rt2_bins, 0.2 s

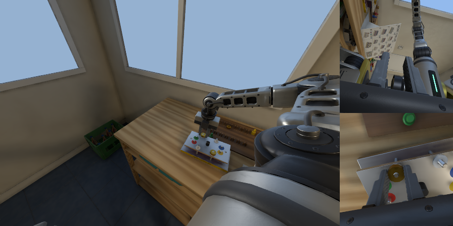R 305 -482 867, 0 0 -100, -95 -32 0, 25. L 302 102 1001, -32 -95 0, -1 0 100, 25. Base. Camera 105 -58 1323, 60 -54 -59, -67 -75 0

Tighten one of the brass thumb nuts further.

0 128 128 128 128 128 43 255 128 128 128 128 128 128 198 128 128 128
